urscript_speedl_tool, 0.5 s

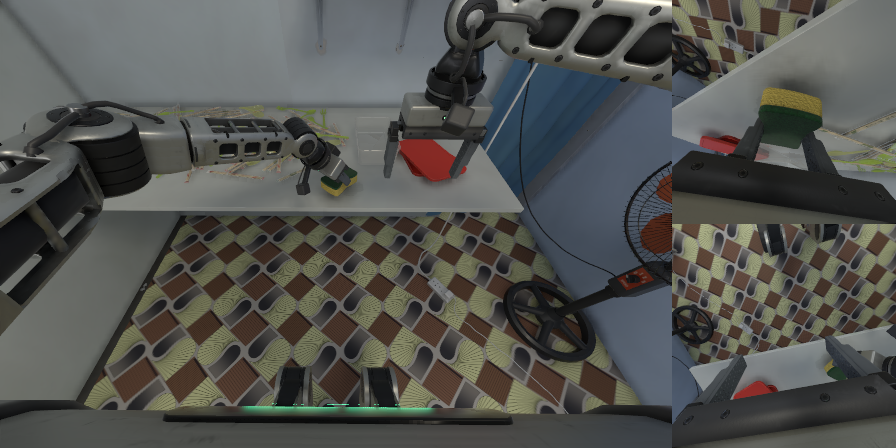R 153 256 324, 0 100 0, -100 0 1, 110. L 8 416 497, 39 82 42, -73 0 68, 50. Camera 468, 0 79 62, 100 0 0

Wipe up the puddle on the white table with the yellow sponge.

speedl(in_tool([0.000, 0.000, 0.000, 0.00, 0.00, 0.00]), a=5) # right
rq_move(0) # right
speedl(in_tool([0.050, 0.139, -0.122, -0.18, -0.01, -0.24]), a=5) # left
rq_move(142) # left
